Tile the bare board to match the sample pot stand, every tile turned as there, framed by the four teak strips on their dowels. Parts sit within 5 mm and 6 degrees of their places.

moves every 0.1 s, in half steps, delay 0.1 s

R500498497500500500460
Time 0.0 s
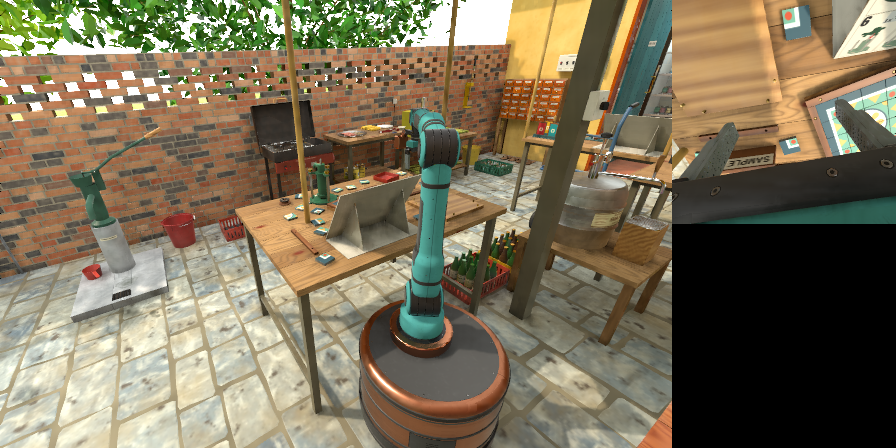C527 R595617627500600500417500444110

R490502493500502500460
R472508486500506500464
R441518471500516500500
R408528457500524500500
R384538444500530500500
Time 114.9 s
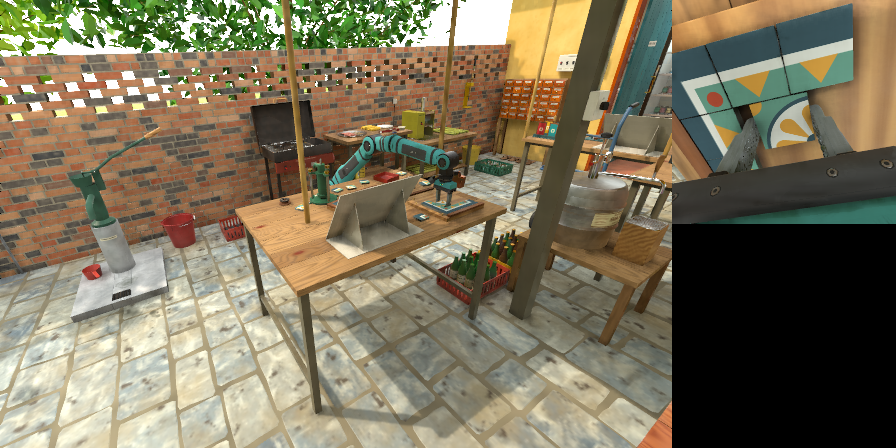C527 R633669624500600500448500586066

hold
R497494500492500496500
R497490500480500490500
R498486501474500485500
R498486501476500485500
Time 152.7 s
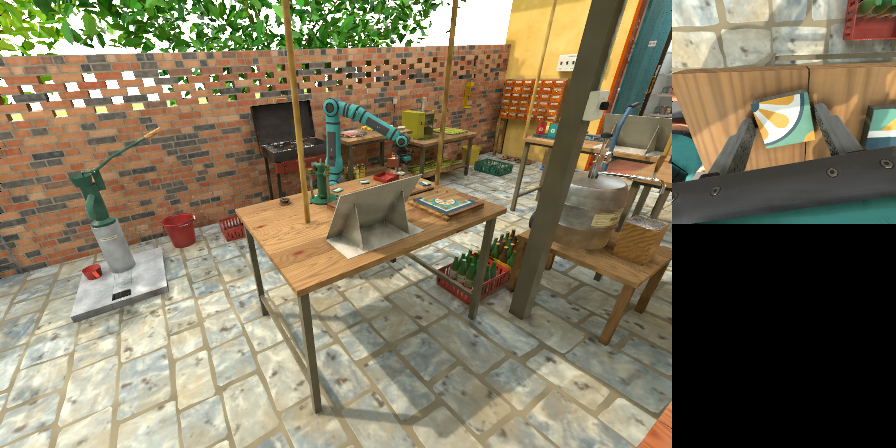C527 R607674776500600500567500425068

R498498501500500500480
hold
hold
R497498500
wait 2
R497478500
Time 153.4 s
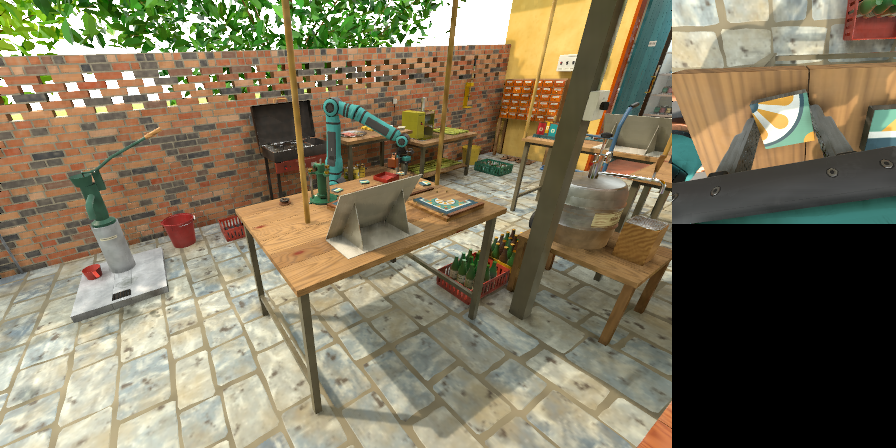C527 R607675776500600501567500425057

R498458497500498500500
R500434483500486500500
R501424462502470499500
R508418427502450499500
R511418397500434500500
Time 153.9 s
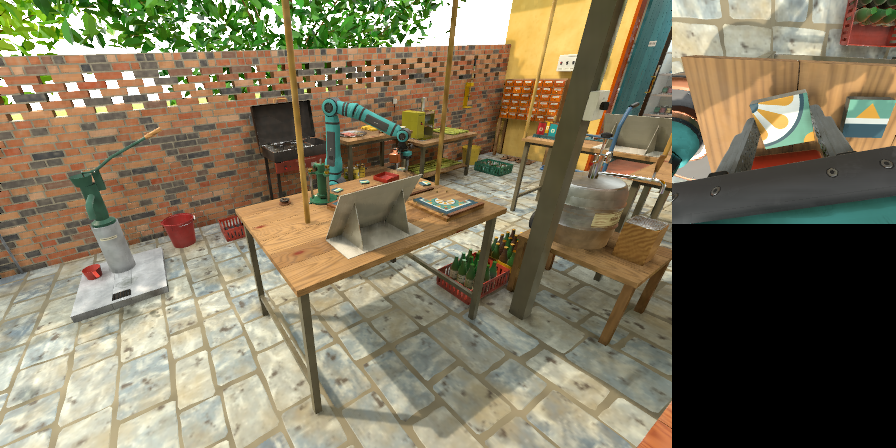C527 R608662770500600501577501437057

R516424374498424501500
R517432362497418500500
R520442356499416498500
R521450354499412498500
R524460352500410500500
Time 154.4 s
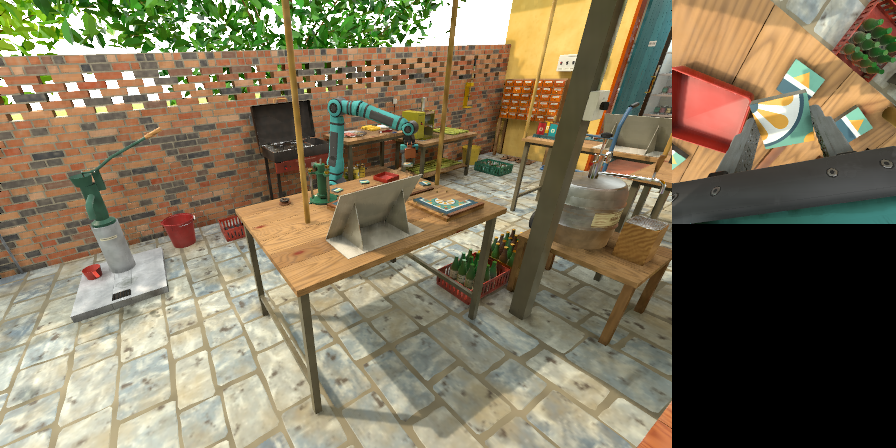C527 R613648741500600501600500493057

R526468351497408500500
R530478350499406498500
R530486350499406498500
R533496350500404500500
R535506349499404498500
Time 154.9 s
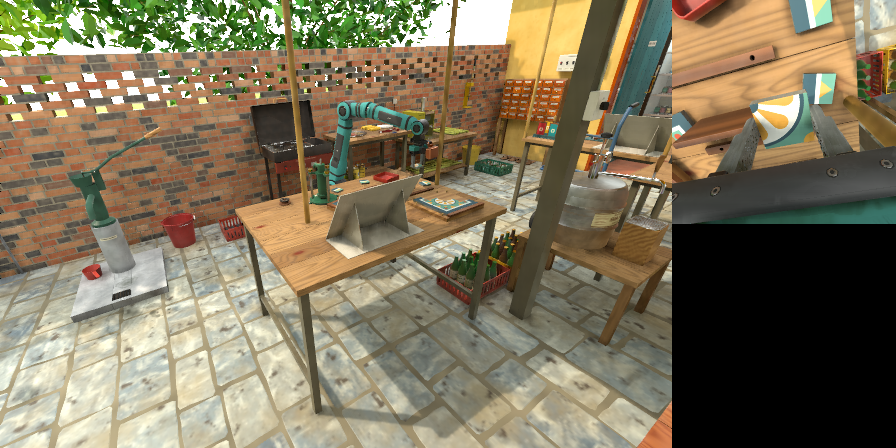C527 R620643708499600501580500560057

R536516351499402498500
R536524354499404498500
R536532354497406500500
R535540356499406498500
R535548359500408500500
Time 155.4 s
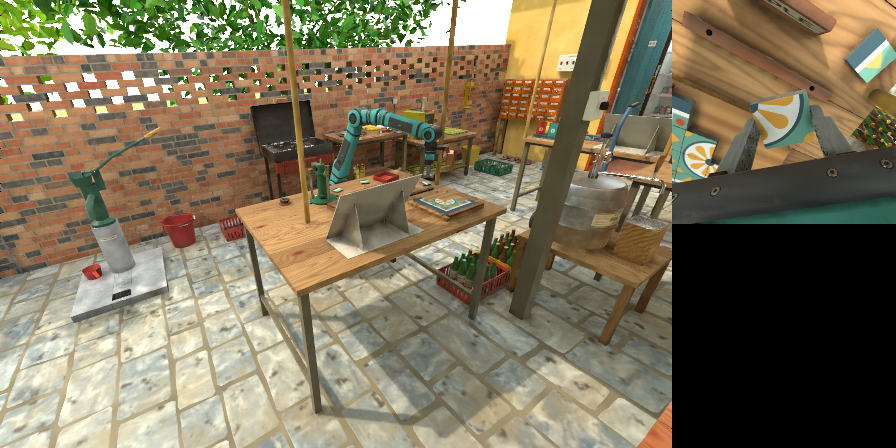C527 R629649676499600500519500598057

R534552362500410500500
R532556369500414500500
R529554378499422498500
R522542406499438498500
R514528435499458498500
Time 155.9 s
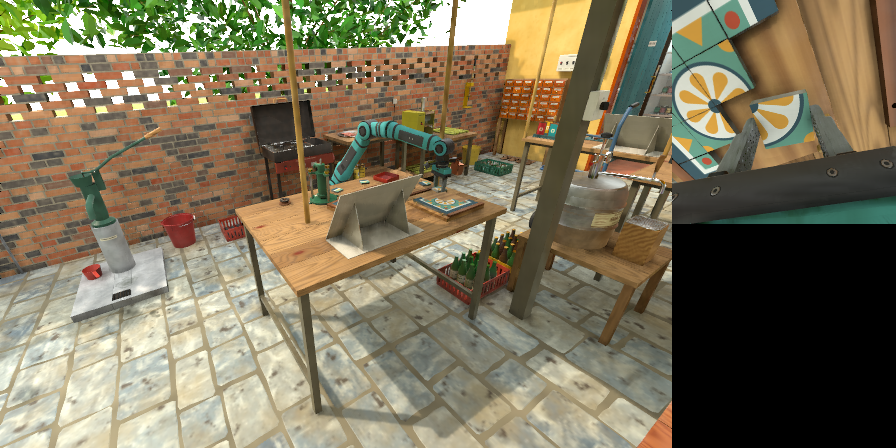C527 R637661648500600500458500591057

R508512467497478500500
hold
R499498498500498500500
hold
hold
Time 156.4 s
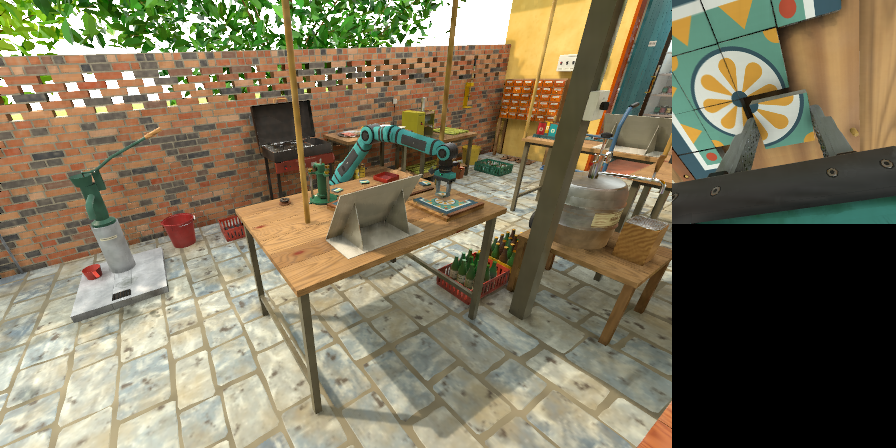C527 R638663644500600499449500586057

R497504500
R497512500
R497520500
R498522501
R498518501
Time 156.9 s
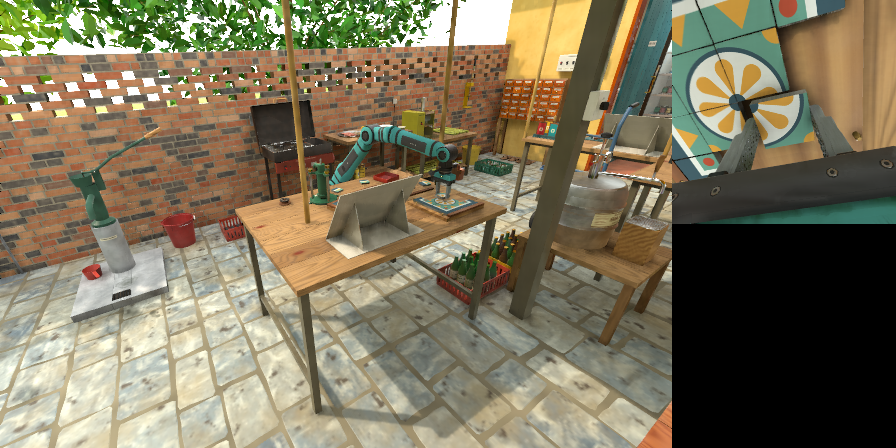C527 R638667644500600500449500586057

R498514501
hold
hold
hold
hold
R497498500500498500510
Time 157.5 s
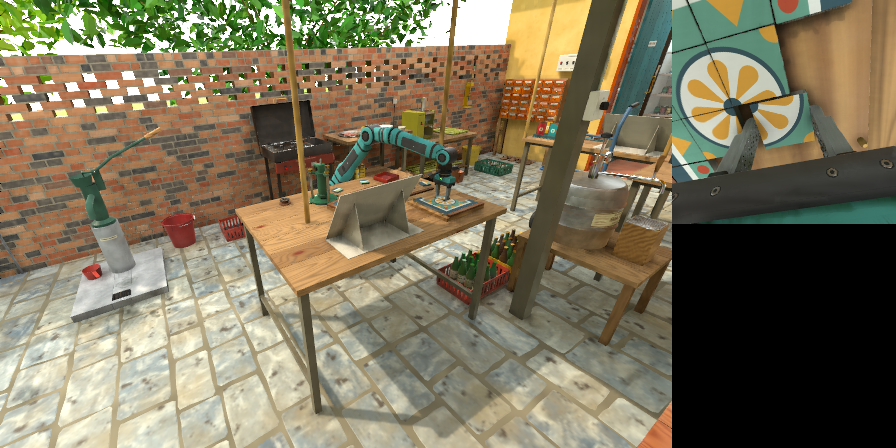C527 R638669644500600500449500586057

R497498500500498500506
hold
hold
R498494501494500495500
R497490502480500487500
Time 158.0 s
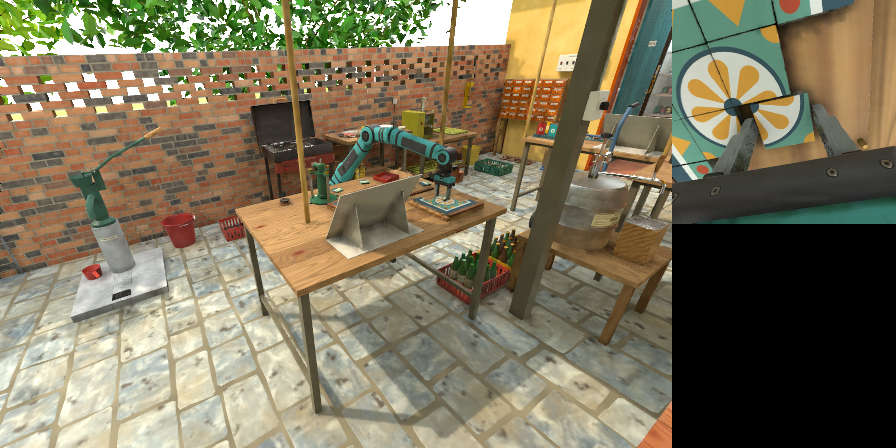C527 R638669644500600500448500586063

R497486502474500485500
R497486500476500485500
R502492493486500491500
R508498481
R510498477
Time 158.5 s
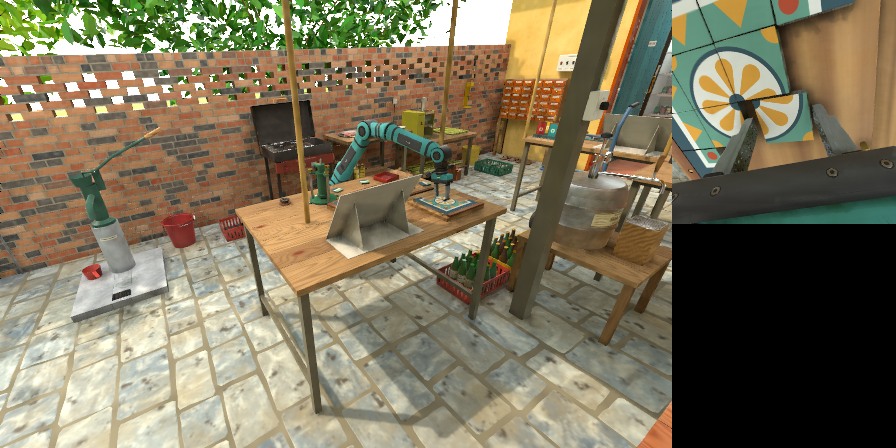C527 R638668643508599486449517584063

R510498480
R506498488
hold
hold
R497496500
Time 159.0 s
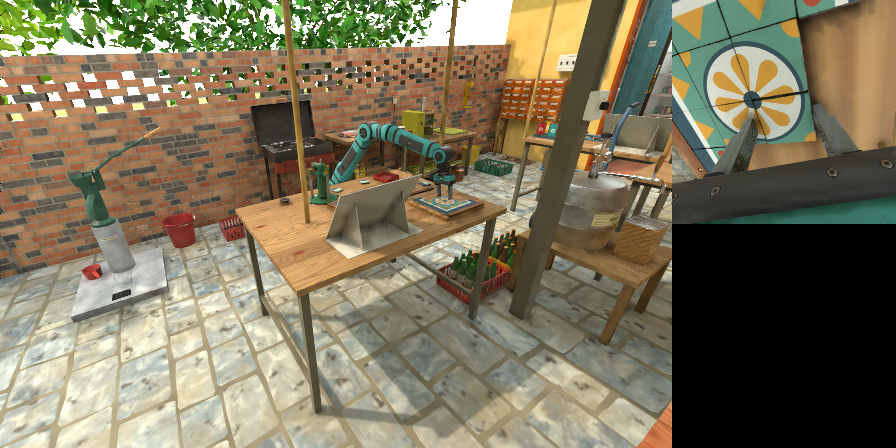C527 R641668640509599485449517584063

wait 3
R497478502
R492462506
R470454513500502500500
R441462521500504500500
R401472531500508500500
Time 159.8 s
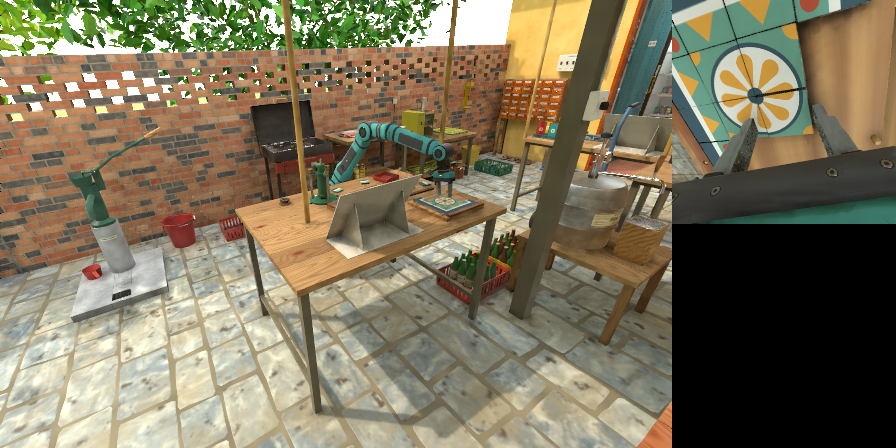C527 R638662641509599485450517585063

R373474540503510500505
R353476547504514502500
R351478551504516502500
R349480552505520504500
R350482557507522502500
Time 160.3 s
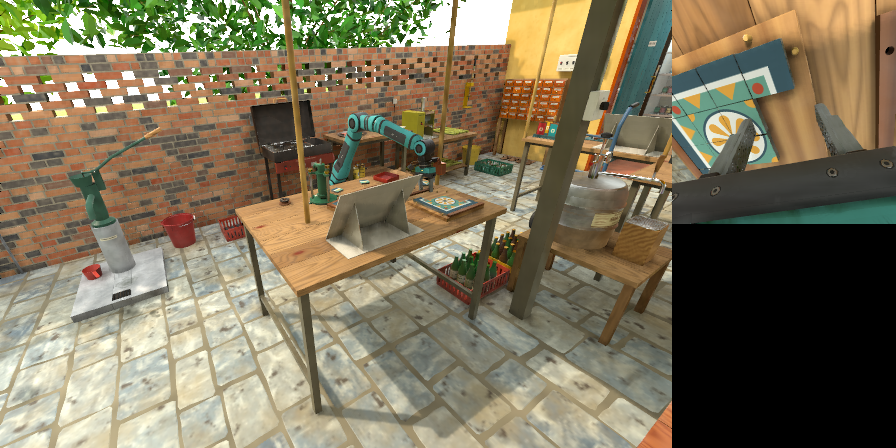C527 R610658650507599486458516589068

R350484560507526502500
R351488561507530502500
R352490566505532504500
R354494569507536502500
R354496572507540502500
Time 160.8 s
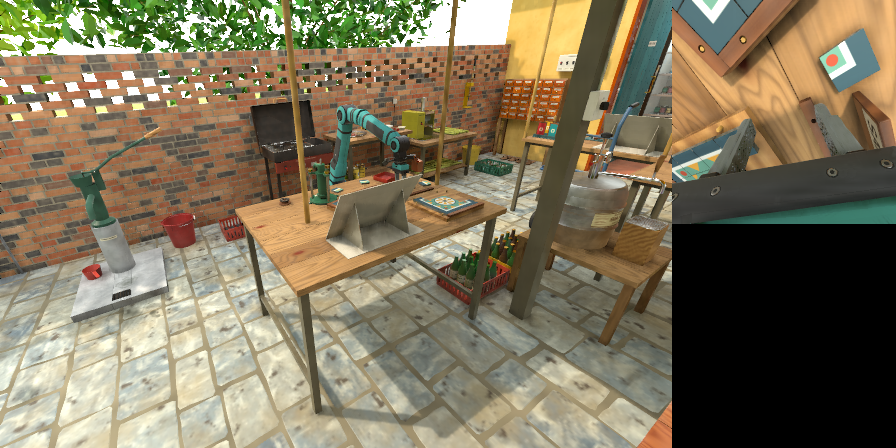C527 R577655663503599489477511597068

R358498574506544501500
R359502575506546501500
R360504577506546501500
R359508578506548501500
R359508578506548501500
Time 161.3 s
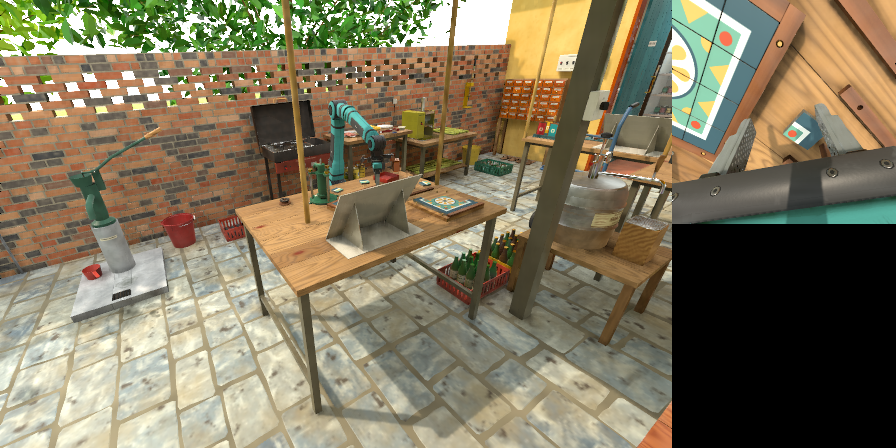C527 R546656679500600493510507599068

R360510580507548500500
R361512578507548500500
R361516578506546501500
R363518577504546499500
R369518575504542499500
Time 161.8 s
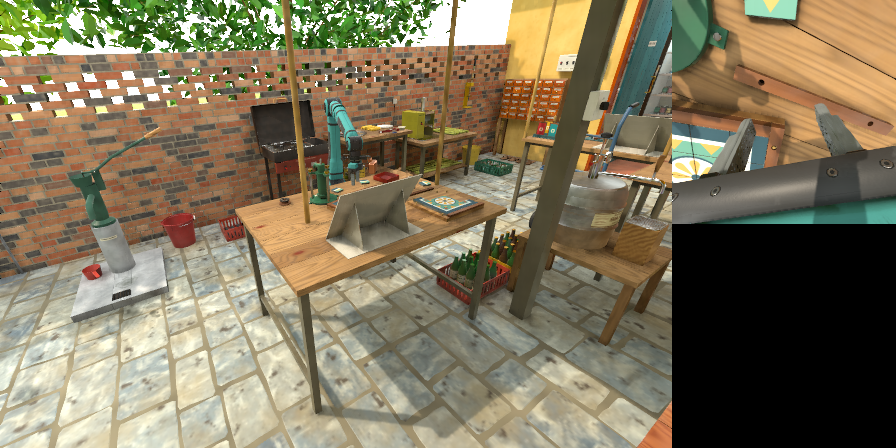C527 R516659695499600498544502590068

R380516570503538500500
R405512553501530502500
R432508536501520502500
R463504517501512502500
R483502508
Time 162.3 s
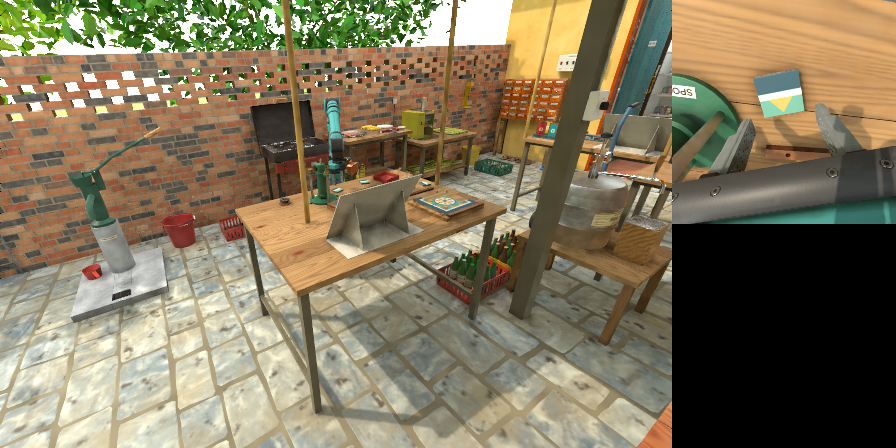C527 R494662707500600499564500576068

hold
hold
hold
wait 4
R500524503499498498500
R500548503
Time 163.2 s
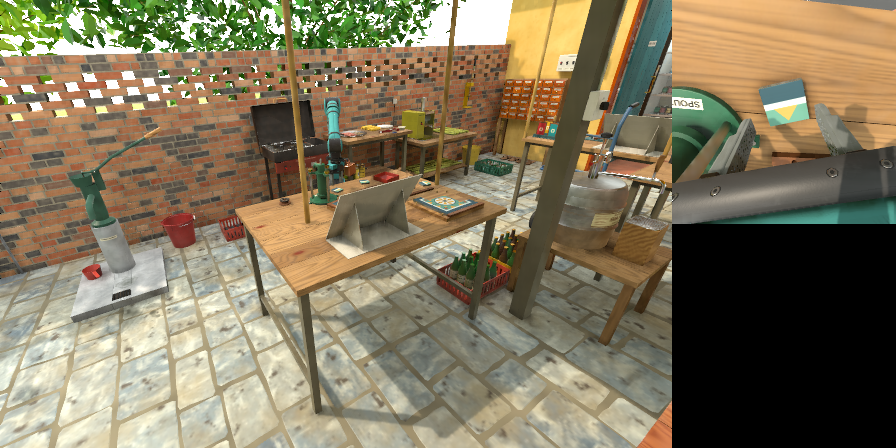C527 R493663708499600500566501575068

R500560503
R498552501
R498536501
R498522501
R500510503
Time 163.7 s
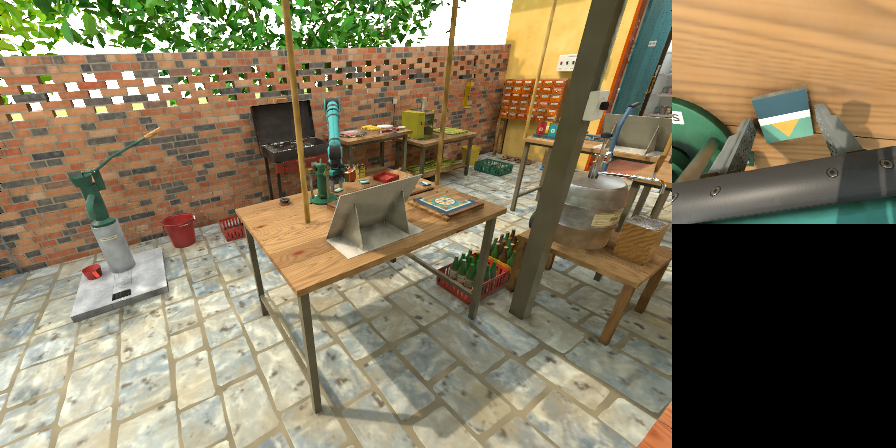C527 R493674708500600499565500576068

hold
hold
R498498501500500500480
hold
hold
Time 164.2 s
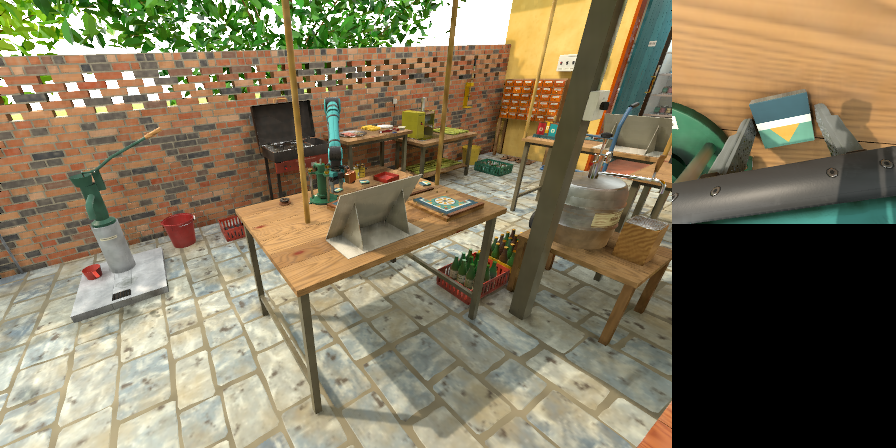C527 R493675708500600499565501576064

hold
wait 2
R500478500
R502458499502502499500
R517436492500512500500
R538426484500524500500
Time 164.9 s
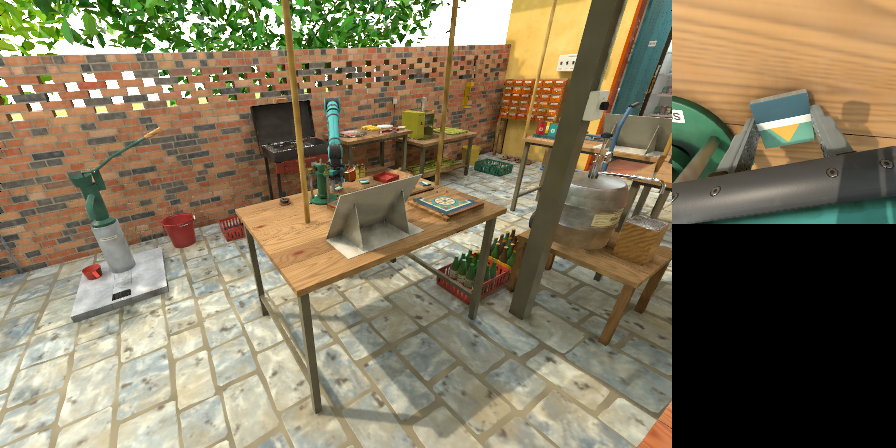C527 R494669708500600500566500575057

R569422469500538500500
R595424457500546500500
R614432445500552497500
R626440441499554498500
R631450438499554498500
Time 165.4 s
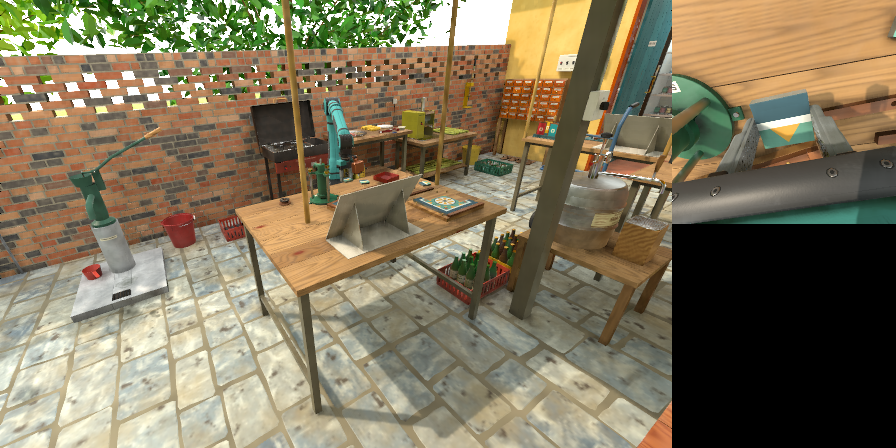C527 R514654698500600500588500548057

R635458437499552498500
R635466437500550497500
R637472436500546497500
R638478434499544498500
R640484433499542498500
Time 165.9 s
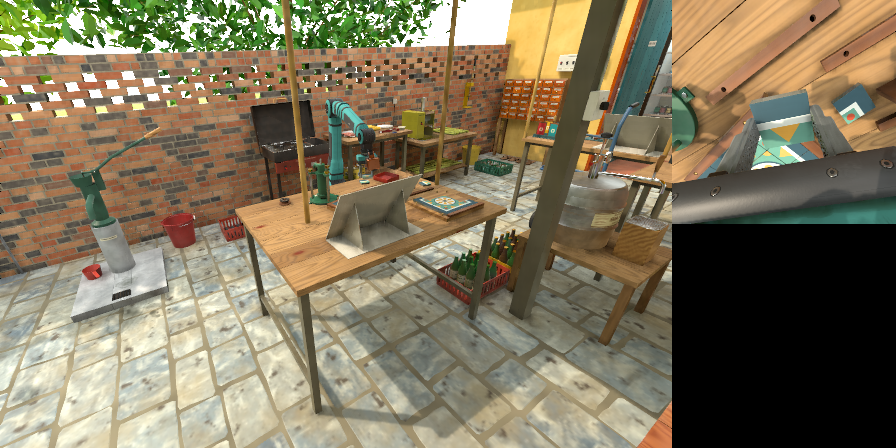C527 R545646684500600500599500513057

R639492436499542498500
R639498436500540500500
R641502438500540500500
R641506438499538498500
R639512439499538498500
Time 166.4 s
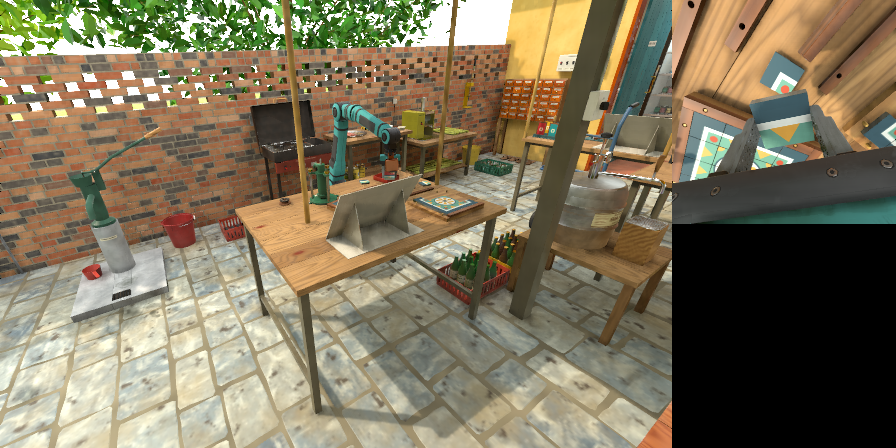C527 R576646671499600500598501481057

R640514440499538498500
R640518440500538497500
R641520442500538497500
R640524443499540498500
R639526446500540500500
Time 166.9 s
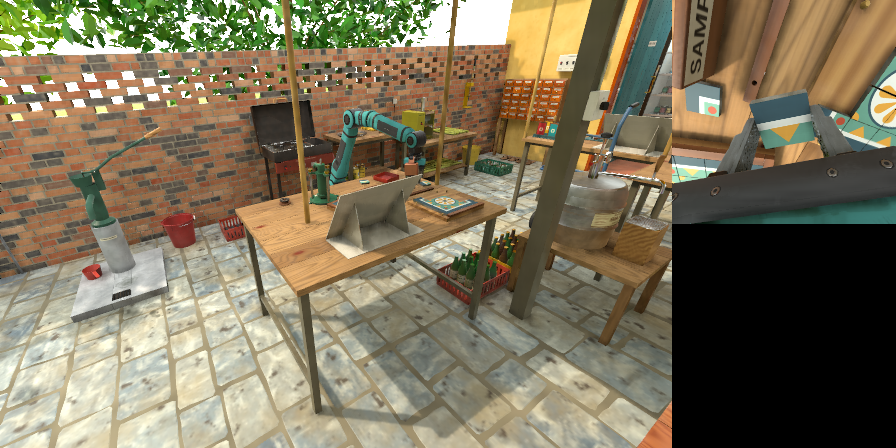C527 R607650658499600500589500454057

R641530448500542500500
R641530448500542500500
R641532448499542498500
R639534449499542498500
R634534452500542497500
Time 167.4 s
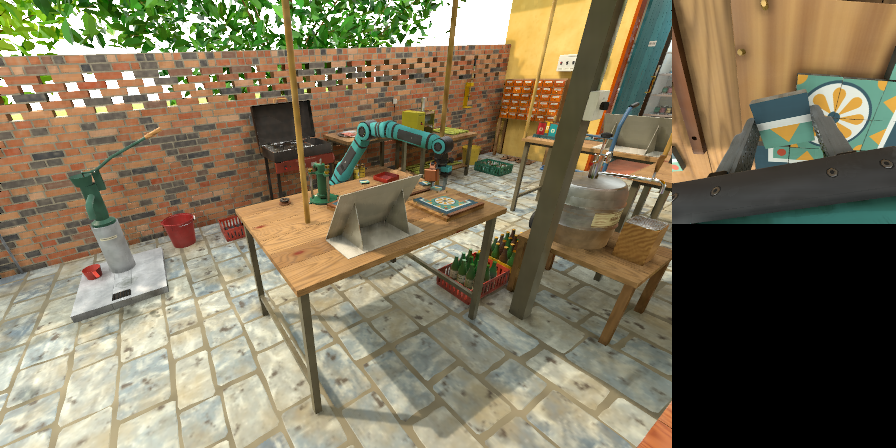C527 R636657648499600500572501430057

R623534458500538497500
R595526467499530498500
R565518477499520498500
R533506488
R511500494502504499500
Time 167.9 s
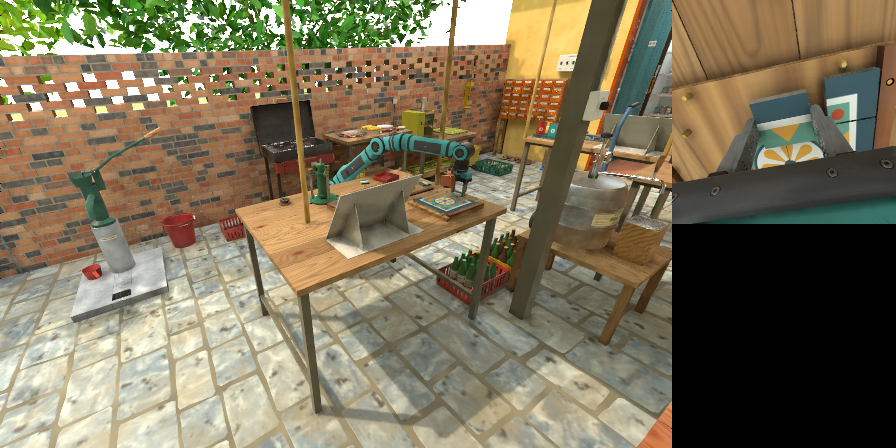C527 R659663640499600499552500415057

hold
hold
hold
R498506501
R497514502
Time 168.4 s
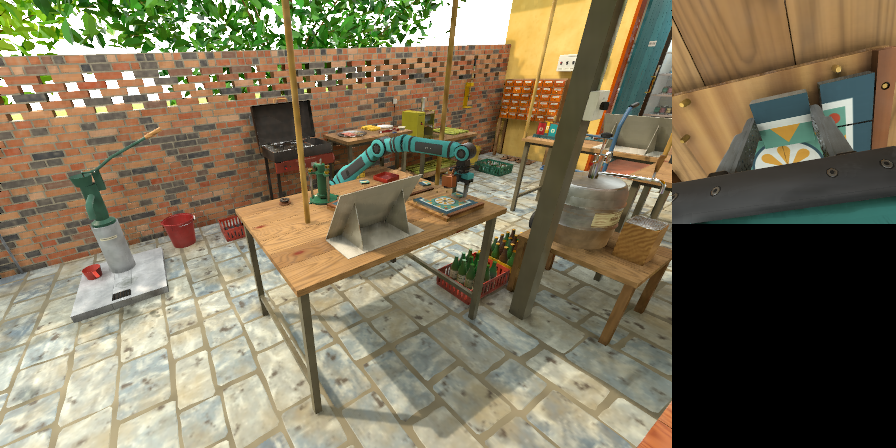C527 R659664640500600500552500415057

R497522502
R496522501
R494518499
R493514498
hold
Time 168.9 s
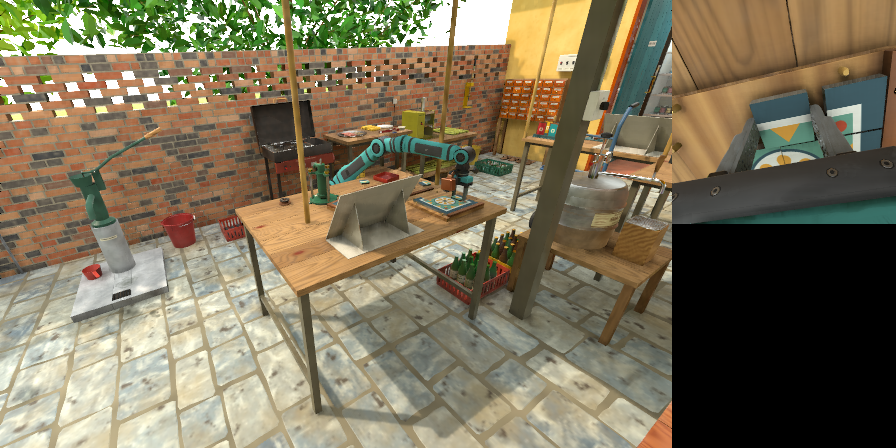C527 R659669640500600500552500415057

R497500500
hold
hold
R497498500500500500510
R497498500500500500506
hold
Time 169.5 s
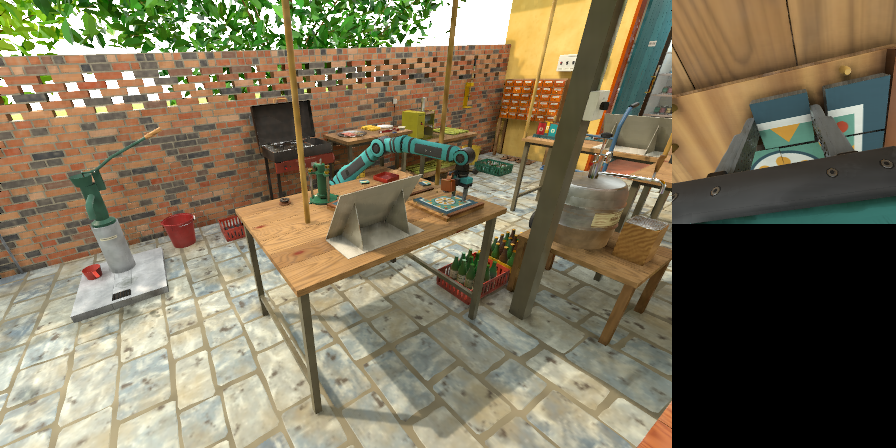C527 R659669639499600500552501415063

hold
R498494501492500496500
R498490501480500487500
R497486502474500485500
R496484501476500485500
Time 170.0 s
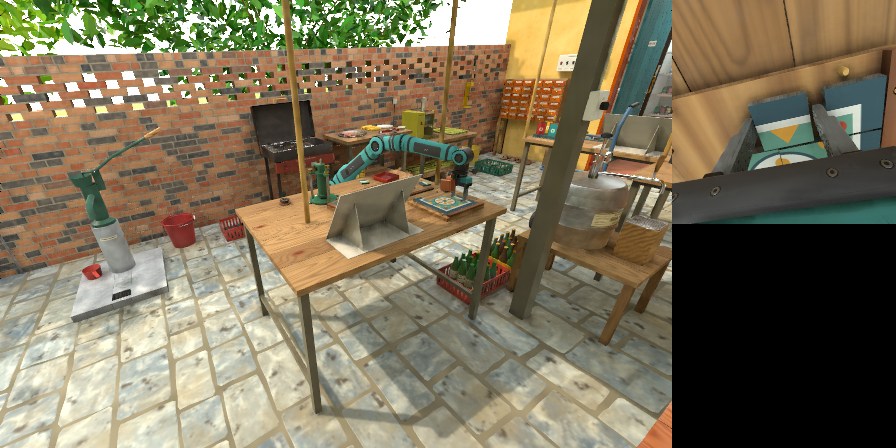C527 R659669639505600492552491415063

R500490493484500492500
R508496481
R512496476
R512498479499500498500
R506496488
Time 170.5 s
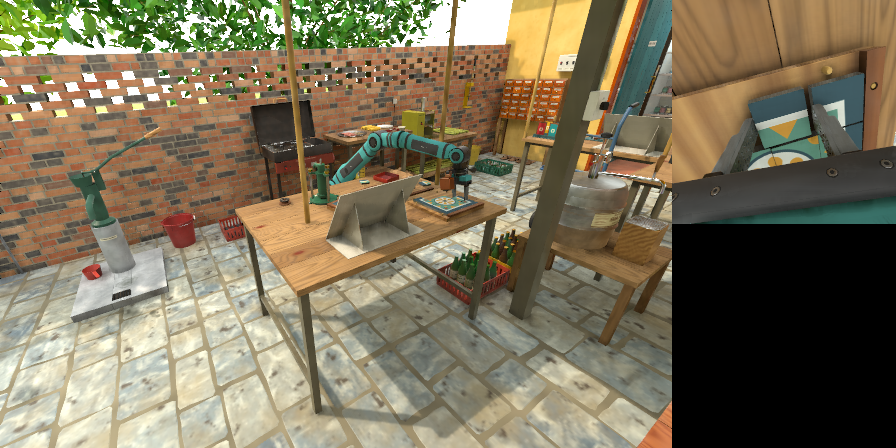C527 R661668636508599485551483416063

hold
hold
hold
R496480501
R495464506500498500500
R485452524500488500500
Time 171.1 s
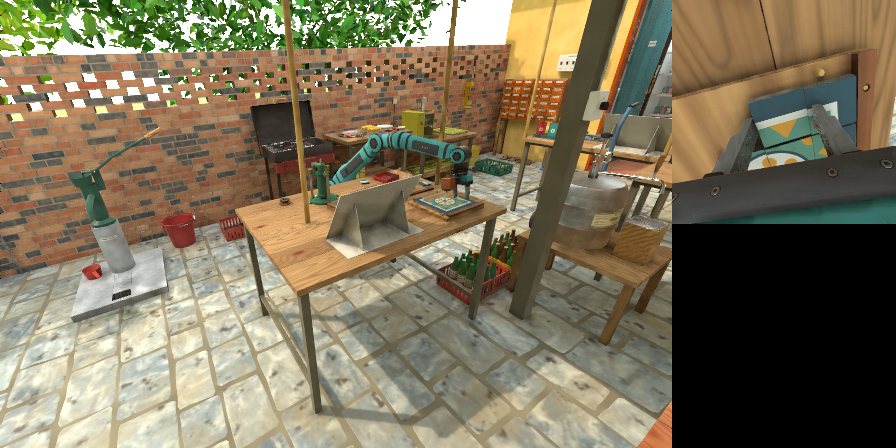C527 R661665636508599485552483416063

R473456545500476500500
R455458576503460500500
R439458603503446500505
R428456621501436502500
R425456631501430502500
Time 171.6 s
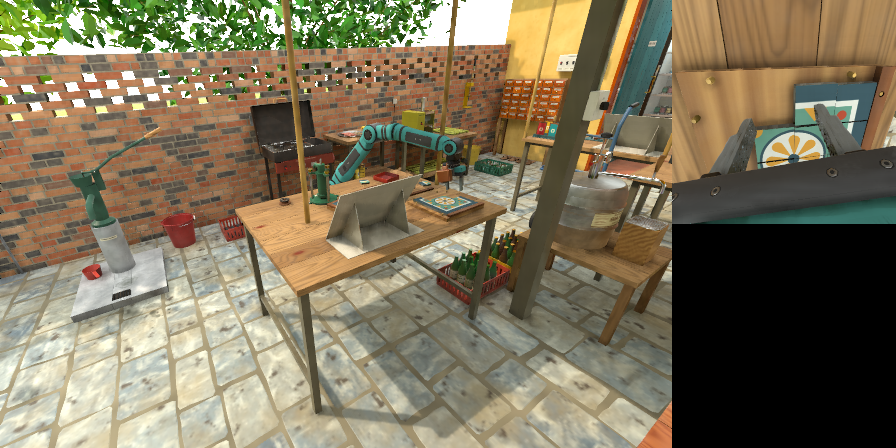C527 R652657652512599489575484436068

R424458632502428503500
R426460632504430505500
R426462632504430505500
R426464635504432505500
R427470637502434506500
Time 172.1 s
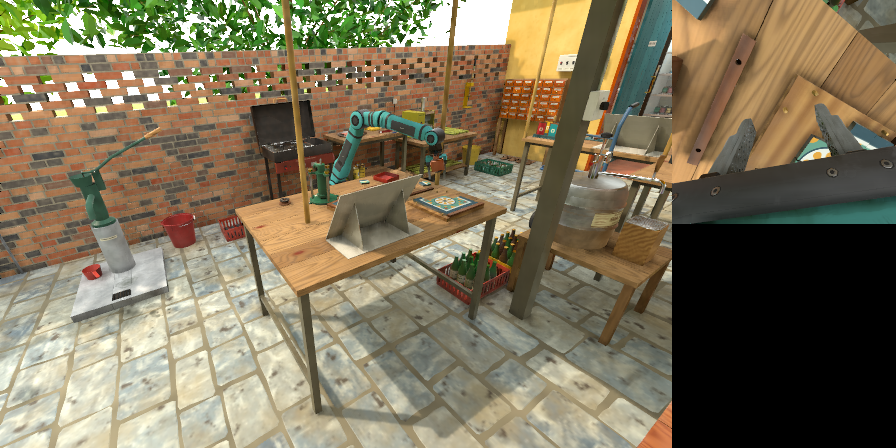C527 R635649681513599497598487483068

R428474638500436507500
R432482640500438507500
R435488641500440507500
R442502643500446510500
R449516643498452511500
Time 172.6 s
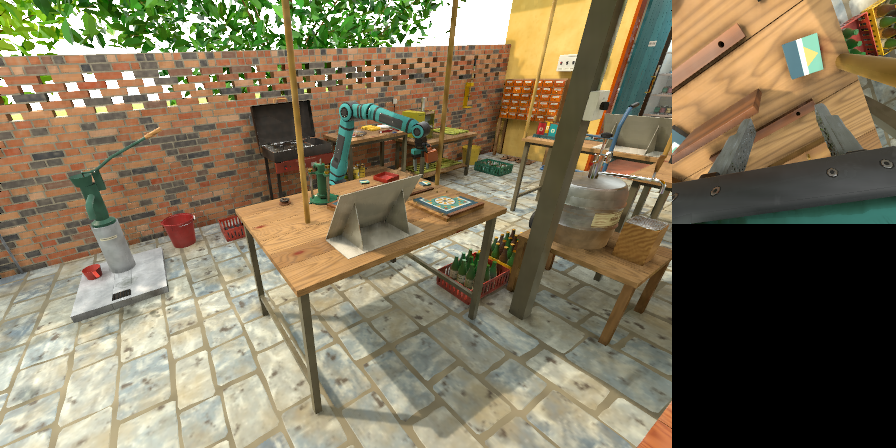C527 R621646711507600501595493530068

R465536641498462511500
R483552635497470510500
R503566625498480507500
R515568611499486506500
R516556585501490502500
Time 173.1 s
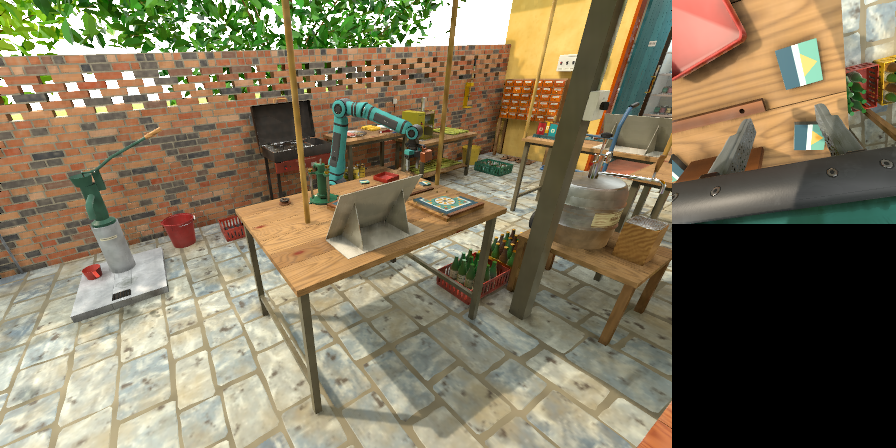C527 R618657740500600500586500550068

R514536559
R506518531
hold
R498500504500500500500
hold
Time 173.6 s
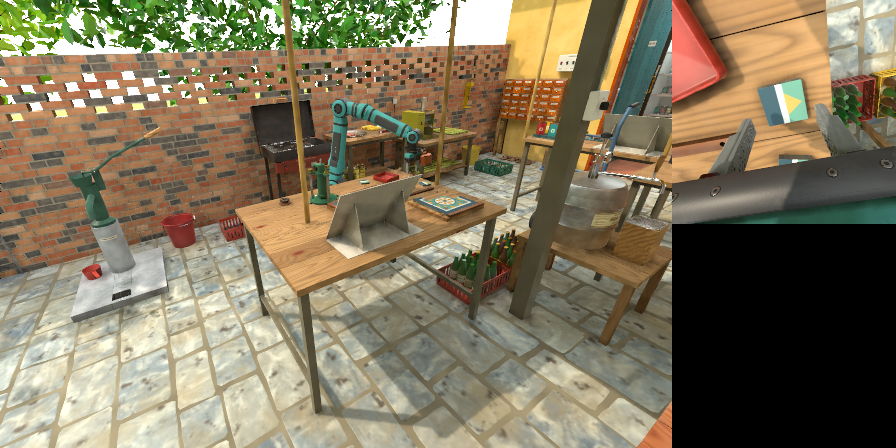C527 R619663748500600500585500553068

hold
R497522500
R496546501
R497560502
R498550501
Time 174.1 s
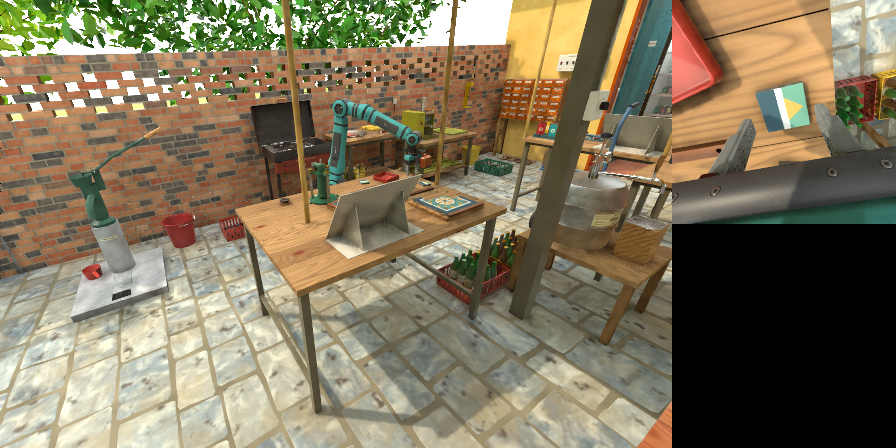C527 R619669748500600500585500553068

R498534501
R497520500
R497510500
hold
hold
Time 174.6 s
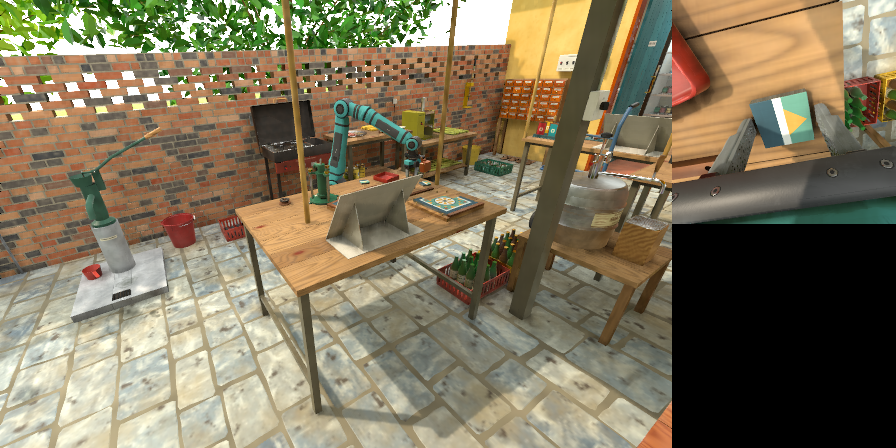C527 R619675748500600500585500553068

R498498501500500500480
hold
hold
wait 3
R497476500
R496454495500502500500
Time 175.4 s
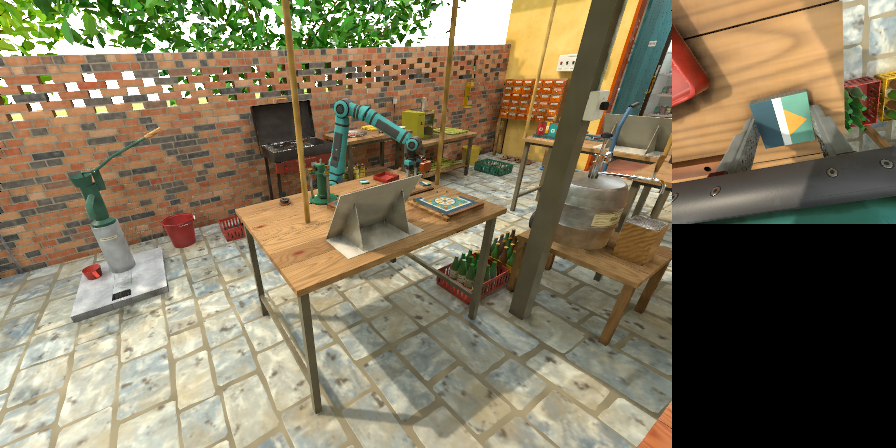C527 R619675748500600500585500553057

R493426478500512500500
R489412451500526500500
R489402418500542500500
R488400394500552500500
R490408373500560500500
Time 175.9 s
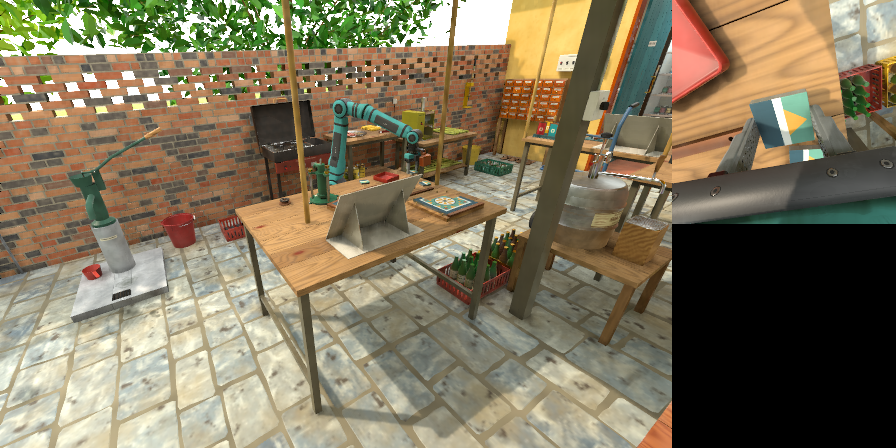C527 R618658739500600500593500537057

R490420363498564501500
R490438353498570501500
R491456347498576501500
R493480343498580501500
R494502342498580501500
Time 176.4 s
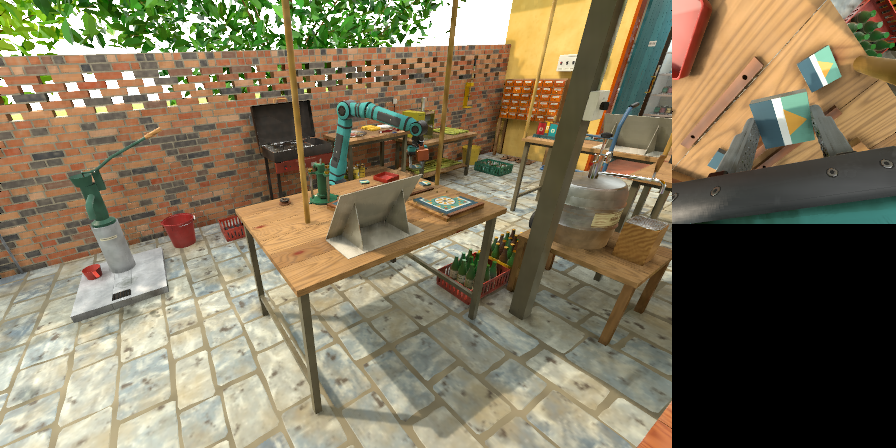C527 R617644708500600501599500486057

R497526342498576501500
R500542346498570501500
R500556350498564501500
R500562353497560500500
R500566360499556498500
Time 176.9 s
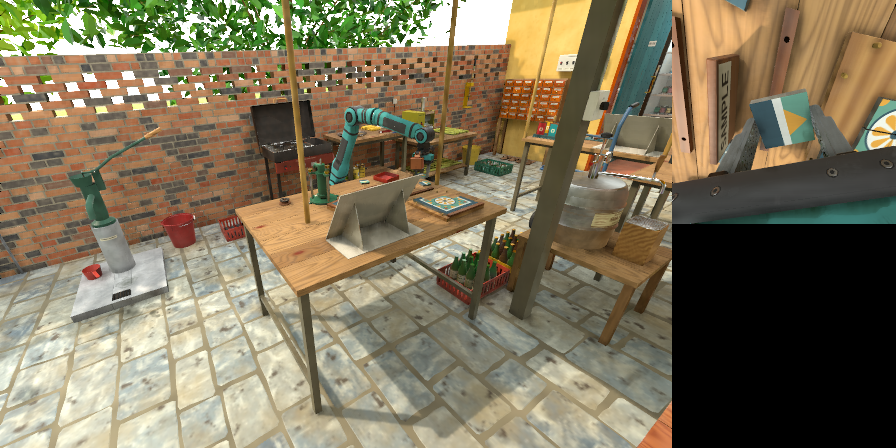C527 R618651674499600501577501436057

R500564370499550498500
R501552397500540500500
R502536429498528501500
R500516463
R499506486497506500500
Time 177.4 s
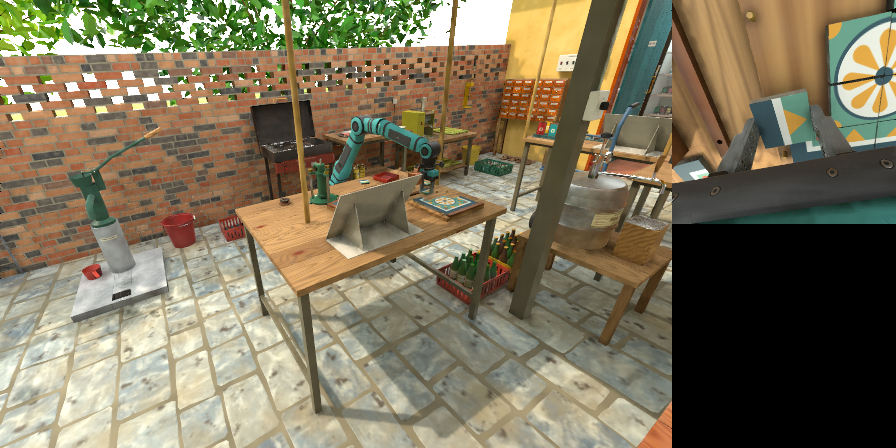C527 R618663650499600501553501415057

hold
hold
hold
R501506502502500499500
R501514502
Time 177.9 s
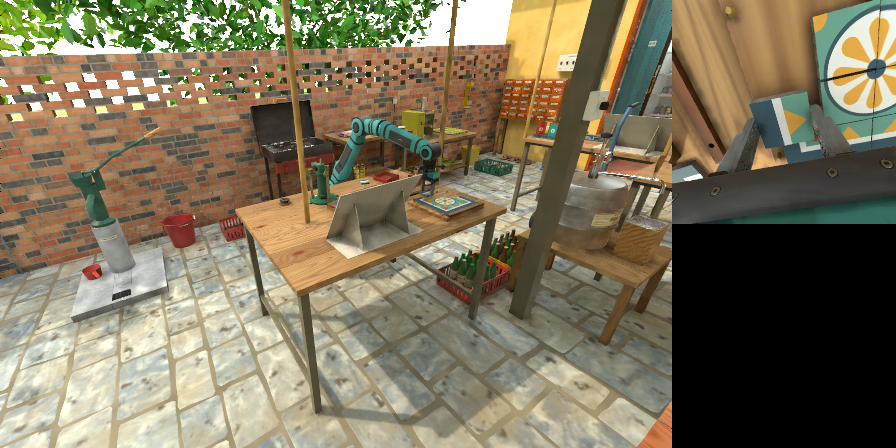C527 R618664649500600500552500414057

R500522500
R498522501
R496518501
R494514499
hold
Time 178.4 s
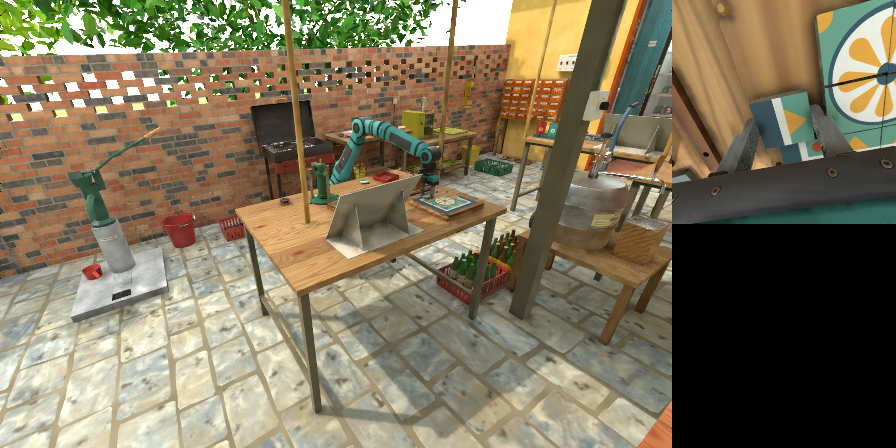C527 R618668649500600500552500414057

R497502500
hold
hold
R498498501500502500510
R498498501500502500506
hold
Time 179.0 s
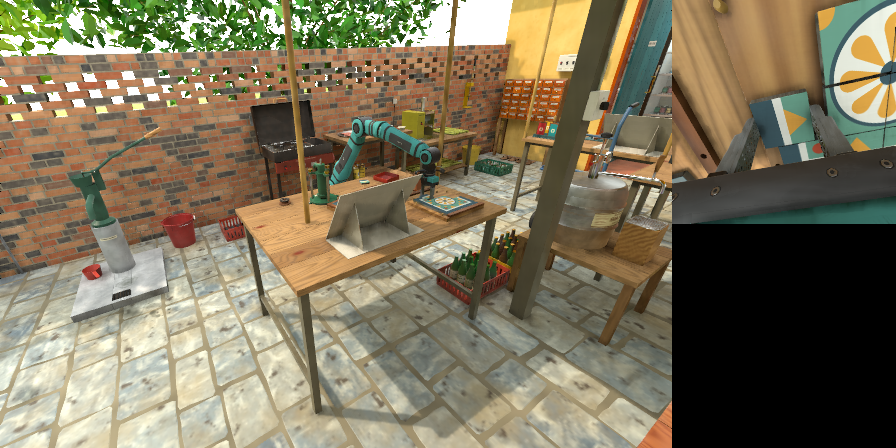C527 R618669649500600500551500414065

hold
R497494500494500495500
R497490500480500487500
R497486502474500485500
R497486502476500485500
